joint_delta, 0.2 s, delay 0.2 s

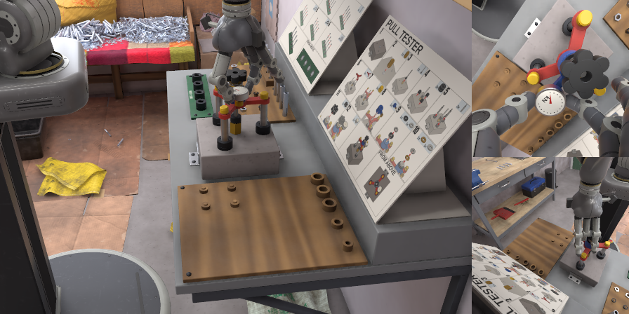R joints 31 16 16 120 -17 51 -56, 498 -111 209, 3 2 -100, 86 51 3, 38, tips 0 -32 175, 30 94 176, 0 30 177, -30 107 171. Torso joints 777. Camera 220 -1124 716, 22 81 -55, 97 -26 0

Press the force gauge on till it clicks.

R501495500499500507495486t500508498i500500500m500488497r500501500
